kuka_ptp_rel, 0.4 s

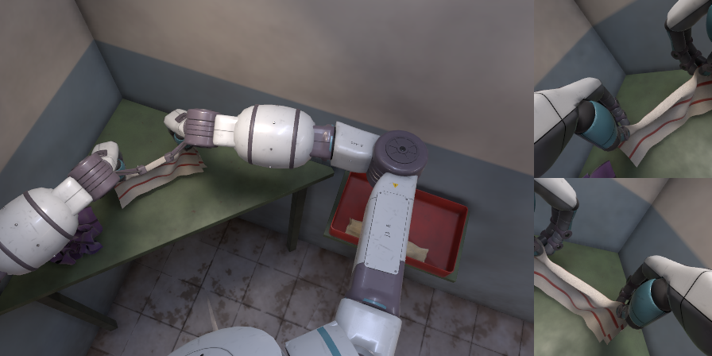R joints 108 45 -86 105 54 -65 54, 793 -115 158, 1 0 -100, 98 22 1, 0, tips 23 52 151, 30 70 154, 6 69 153. L joints 104 40 -82 108 48 -78 68, 770 78 157, -1 0 -100, -100 2 1, 0, tips 22 -52 151, 29 -70 154, 6 -68 153. Torso joints 453. Base. Camera 111 -87 1286, 40 -16 -90, -38 -92 0

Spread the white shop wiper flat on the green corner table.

R: PTP_REL {A1 -0.32, A2 0.68, A3 0.15, A4 2.13, A5 -0.19, A6 -1.68, A7 1.69}
L: PTP_REL {A1 -0.45, A2 0.93, A3 0.29, A4 1.78, A5 0.57, A6 -0.11, A7 -0.15}
